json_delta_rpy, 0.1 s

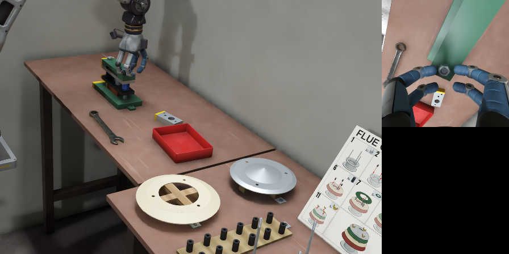R 851 43 978, 0 0 -100, 87 49 0, 28, tips 18 -22 131, 18 23 131, -18 22 130, -18 -22 131. Camera 25 -1435 1650, 54 71 -45, 83 -55 10

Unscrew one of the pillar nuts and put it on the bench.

{"arm": {"position": {"x": -4.6, "y": -0.4, "z": 0.0}, "rotation": {"roll": -0.2, "pitch": 0.1, "yaw": -12.5}, "grip": 0.23}}
